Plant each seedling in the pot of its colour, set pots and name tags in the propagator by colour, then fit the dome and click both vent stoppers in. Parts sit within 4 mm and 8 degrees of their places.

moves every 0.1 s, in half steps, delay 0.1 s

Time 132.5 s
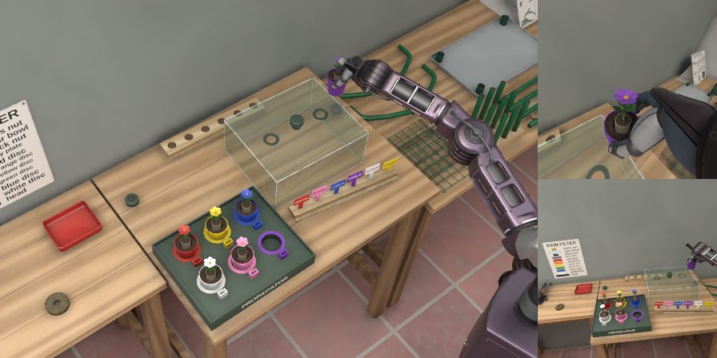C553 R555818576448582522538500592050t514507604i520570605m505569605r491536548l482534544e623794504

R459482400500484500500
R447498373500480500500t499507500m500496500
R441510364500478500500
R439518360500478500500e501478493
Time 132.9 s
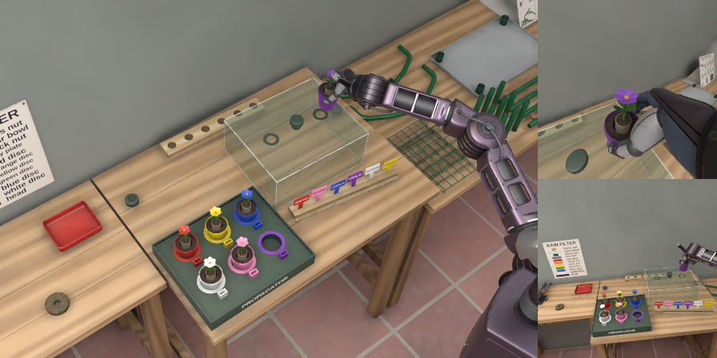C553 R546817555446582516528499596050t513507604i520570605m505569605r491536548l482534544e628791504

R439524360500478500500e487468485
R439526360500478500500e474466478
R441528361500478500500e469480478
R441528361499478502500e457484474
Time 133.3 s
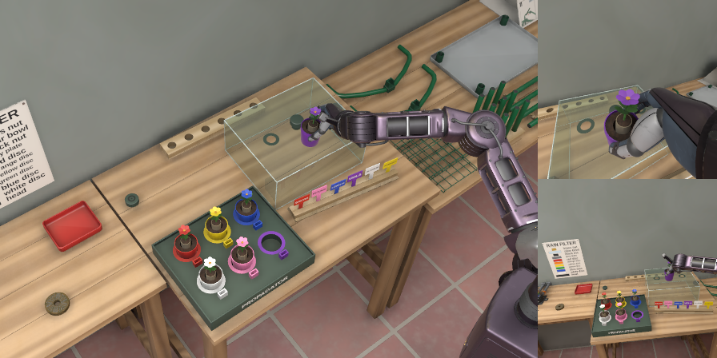C553 R534822528444582509514499599050t512507604i520570605m505569606r491536548l482534544e624786501

R441528361499478502500e448478465
R441530364500478500500e442482460
R441536364498480499500
R443546368498480499500
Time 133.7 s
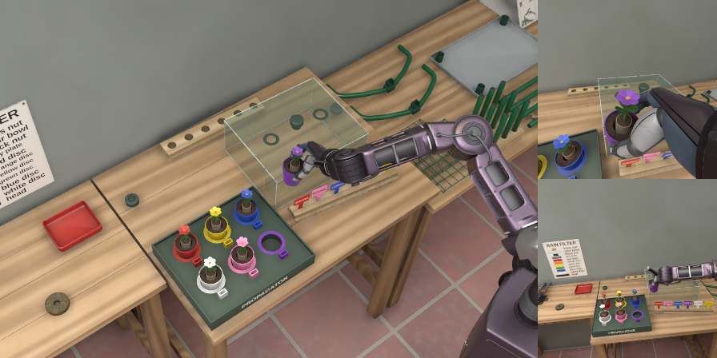C553 R523828502443582501500499600050t512507604i520570605m505569606r491536548l482534544e613783494

R445558374500480500500
R455574397500484500500
R467584424500488500500
R483580457
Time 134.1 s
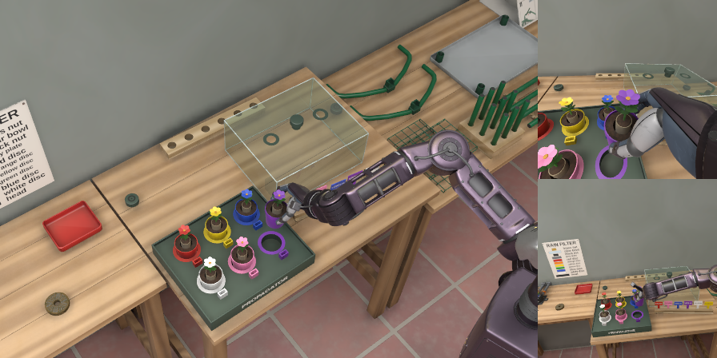C553 R514842482444582495489499599050t512507604i520570605m505569606r491536548l482534544e601789487

R495562481
R501534496
hold
hold
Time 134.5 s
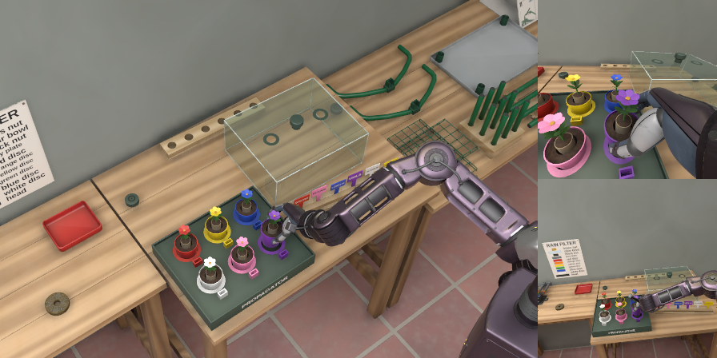C553 R513850480443582494488499599050t512507604i520570605m505569606r491536548l482534544e599794486

R501498498
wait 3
R501498498
hold
hold
R501508498501500496500t501507500
R503518500500500490500
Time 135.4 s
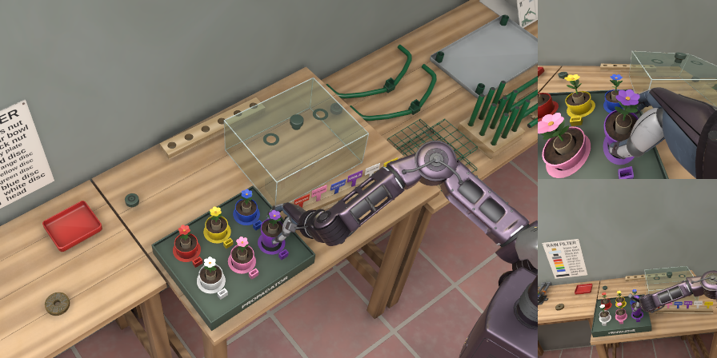C553 R513851480444583494488499599050t512507604i520570605m505569606r491536548l482534544e599794486

R503530500
R501536498
R501532498
R500522497
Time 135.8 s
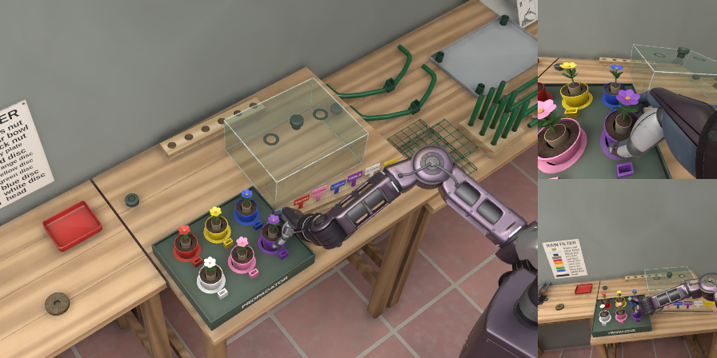C553 R514857480447585494488500599050t513507604i520570605m505569606r491536548l482534544e597797486

R500512497
hold
hold
hold
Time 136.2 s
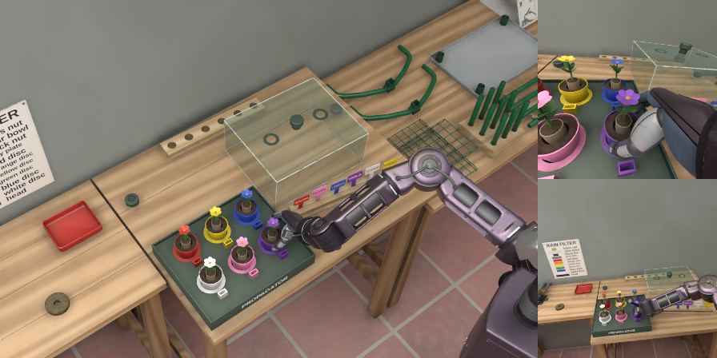C553 R514859480447585494488500599050t513507604i520570605m505569606r491536548l482534544e597798486

Rt500504500i500498500m500498500
Rt499500500i500499500m500499500
Rt500498500i500502500m500502500
Rt500496500i500505500m500504500
Rt500494500i500508500m500509500r500500501l500500501
Rt500495500i500506500r500500503
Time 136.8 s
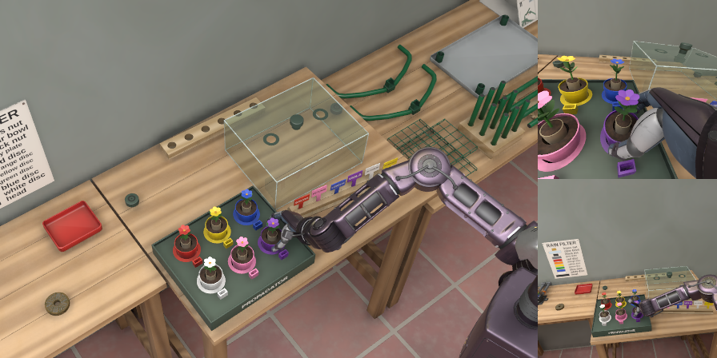C553 R513859480447585494488500599056t513504605i520573605m505571606r491536548l482534544e597798486

Rt500498500i500503500m500504500l500499504
Rt500501500r500500503
R507490498l500500503
R518472499r500500502l500500501e515472507
